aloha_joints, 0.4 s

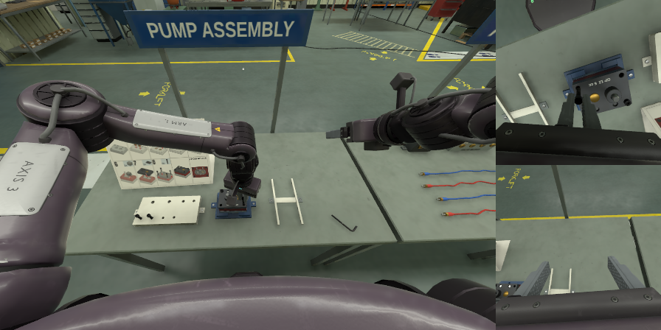R joints 120 87 -94 136 -75 -12 -46, 477 -297 367, 70 6 -71, 8 -100 0, 92. L joints 99 12 -111 101 -69 5 154, 413 2 128, 0 0 -100, 41 91 0, 11. Torso joints 850. Base. Camera 131 -5 675, 62 -2 -78, -4 -100 0
[1.735, 0.210, -1.946, 1.765, -1.202, 0.092, 2.695, 0.10, 2.092, 1.522, -1.635, 2.379, -1.307, -0.208, -0.804, 0.83, 0.850, 0.000, 0.000, 0.000]

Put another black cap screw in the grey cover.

[1.715, 0.199, -1.956, 1.748, -1.192, 0.077, 2.688, 0.00, 2.092, 1.524, -1.635, 2.378, -1.306, -0.207, -0.806, 0.83, 0.850, 0.000, 0.000, 0.000]
